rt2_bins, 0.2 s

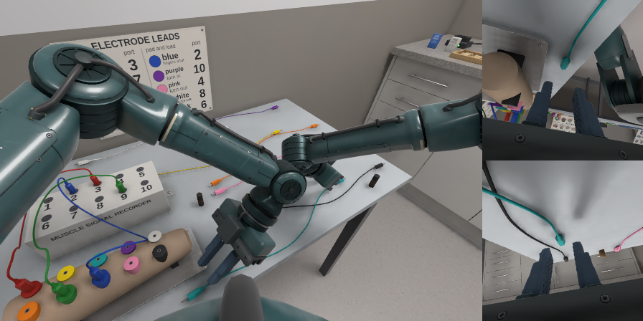R 530 -248 45, 34 -63 -69, 88 48 0, 28. L 274 57 70, -42 61 -67, -83 -56 0, 28. Base. Head 0 42. Camera 113 0 481, 74 0 -67, 0 -100 0

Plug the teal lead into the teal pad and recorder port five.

0 129 125 127 128 128 128 191 128 128 123 128 128 128 191 128 128 128 128 128
